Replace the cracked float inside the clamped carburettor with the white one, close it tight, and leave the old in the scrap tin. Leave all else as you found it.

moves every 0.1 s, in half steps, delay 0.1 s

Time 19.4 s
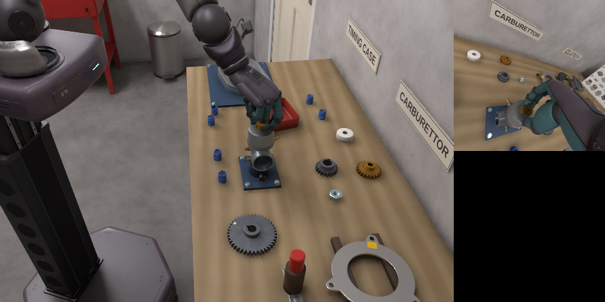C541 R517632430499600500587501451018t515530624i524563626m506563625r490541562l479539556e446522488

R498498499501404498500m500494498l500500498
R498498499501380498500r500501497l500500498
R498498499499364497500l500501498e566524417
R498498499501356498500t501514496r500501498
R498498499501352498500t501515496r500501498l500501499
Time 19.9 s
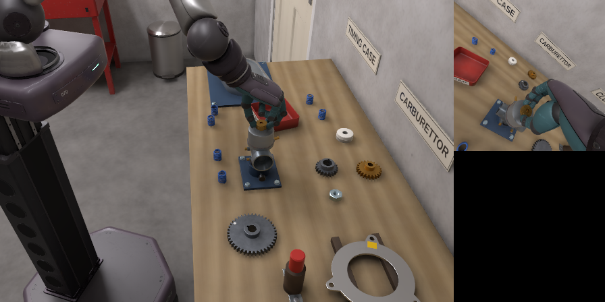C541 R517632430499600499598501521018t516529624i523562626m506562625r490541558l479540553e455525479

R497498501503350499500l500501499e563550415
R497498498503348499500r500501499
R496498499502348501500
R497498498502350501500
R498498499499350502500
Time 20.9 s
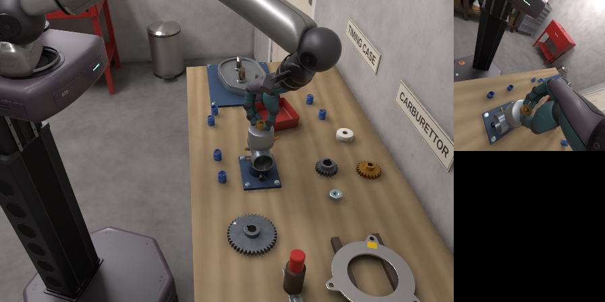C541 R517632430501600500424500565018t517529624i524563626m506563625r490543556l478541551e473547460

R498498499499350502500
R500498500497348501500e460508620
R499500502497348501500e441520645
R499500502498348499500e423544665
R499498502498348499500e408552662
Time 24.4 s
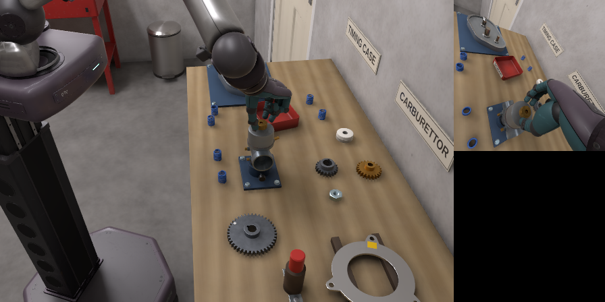C541 R517631430499600500574500567033t515523625i524571625m507571625r490541566l478539560e462530470

R495500497498644499500
R494500498498634499500t500506500i500495500m500495500e434486586
R494500498498610499500
R497500498498586499500t500506500i500495500m500495500e462486533
R499500497497560498500t500506500i500495500m500495500
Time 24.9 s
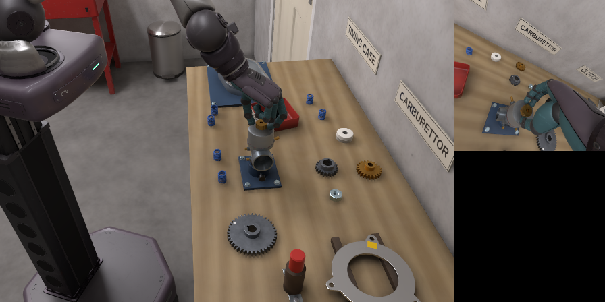C541 R517631430499600501596501471025t515527625i524567625m507567625r490541566l478539560e448524488

Rt500505500i500495500m499500500
R500498500498514499500t500500499i500497500m500501500
R500498500t501507498i499498499m500498499
Rt502513496i499496498m500494498r500500497l501501498
hold
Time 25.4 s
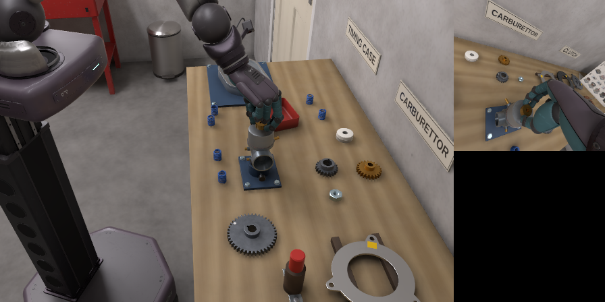C541 R517631430500600500585500447021t514528625i524564626m506566625r490541566l478539560e445524491

Rt502511497i499498499m500497499r500500497l501501497
R498498499500496500500t502513497i499497499m500496499r500500497l501500497
R498498499500478500500t502514496i499496499e507500493
R498498499500458500500t502515496i499494499m500495498r500500497l500500498
R498498499500434500500m500494498r500500497l500500498e525512483
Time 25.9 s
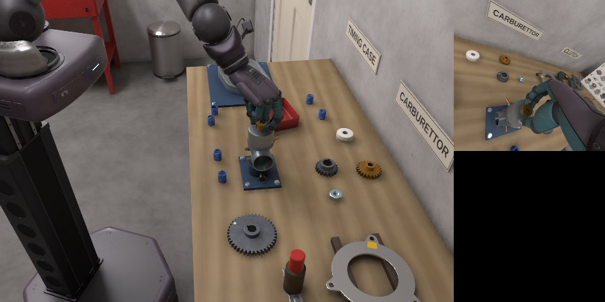C541 R517631430499600500588501453019t515530624i524564625m506564625r490540561l479540555e446524490

R499498497501410498500l500500498
R501498498501388498500i499494498r500501497l500501498
R501498498501370498500e566522421
R500498500501360498500
R498498499501354498500t501516495r500501498l500501498
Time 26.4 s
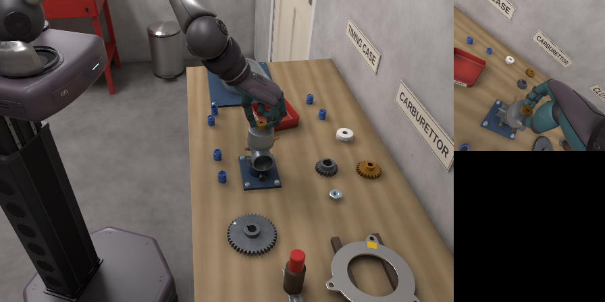C541 R517631430499600499599501515019t515529625i523563625m506563625r490541558l478541553e454526481

R498498499503350499500e565546411
R498498499503348499500
R497498501502348501500
R497498501502350501500
R497498501502350501500
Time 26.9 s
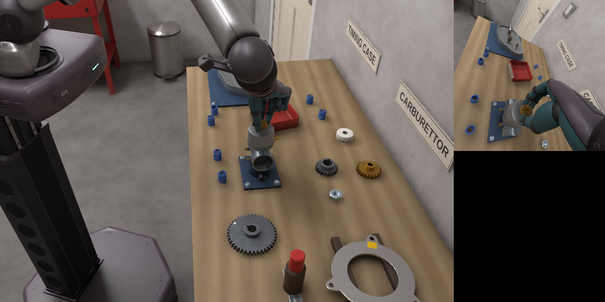C541 R517631429500600499521501598019t516529625i523563625m506563625r490542556l478542551e469538462

R497498501502350501500
R497498501500350500500
R497498501499350502500t498516495r500501500
R497498501499350502500
R497498501499350502500e495538571
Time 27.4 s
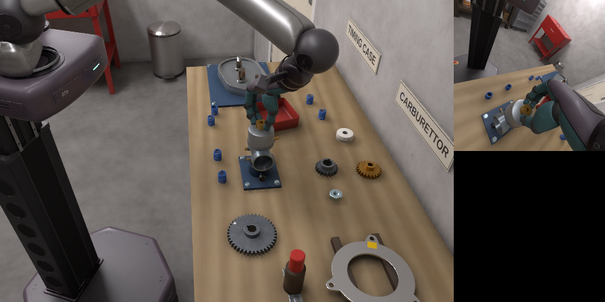C541 R517631429501600500429501570018t516530624i523563625m506563625r490542556l478542551e473548461

R497498501497348501500
R497498501497348501500
R497500501497348501500e448510631
R497500501497348501500e430536655
R497500501497348501500e414550661
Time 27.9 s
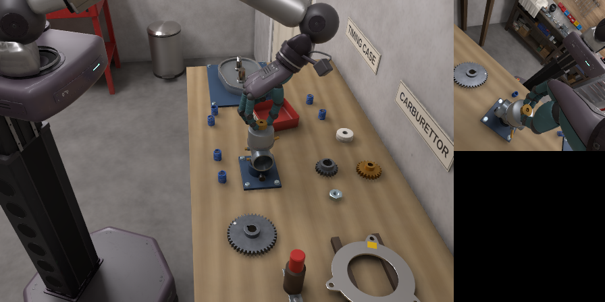C541 R517632430501600501410501457018t515530624i523563625m506563625r490543556l478542551e465552487

R497498501497348501500e404534643
R498498499497348498500e402502613
R498498499497348498500
R498498499497352498500
R497498498495370497500
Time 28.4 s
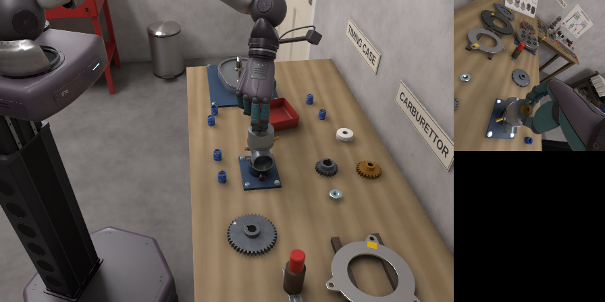C541 R517631430500600502488502401018t514531624i524564625m506564625r490543556l478542551e450553507

R497498498495400497500t501511497i500496499m500495498
R497496498497462498500t500504499i500499499m500498499
R498496499498526499500t500499500i500501500m500501500
R498496499500584500500t500497500i500504500m500504500
R500494500500620500500t500496499i500506500m500506500
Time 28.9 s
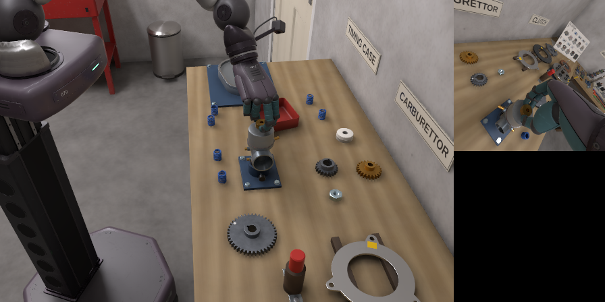C541 R517631430500600501542501409020t514529624i524564625m506564625r490543556l478542551e444538505

R498494499498642499500t501494500i500507500m500506500r500500503l500499504
R497494498497650501500i500503500m500503500r500499504l500499503
R495496497499652502500t501497500r500498507l501498506
R497496498499652502500r500499504l500500503
R497496498502652501500r499501504l500501503
